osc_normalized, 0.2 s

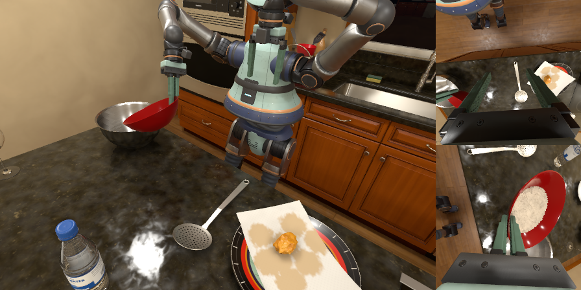R 497 -77 216, 35 33 -88, 92 -28 27, 6. L 366 188 346, 0 0 -100, 0 100 0, 80. Camera 1008 558 576, -64 -53 -55, -66 75 4

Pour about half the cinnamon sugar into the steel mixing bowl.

[-0.136, -0.144, 0.040, 0.098, 0.065, -0.162, 0.99, 0.000, 0.000, 0.000, 0.000, 0.000, 0.000, -1.00]
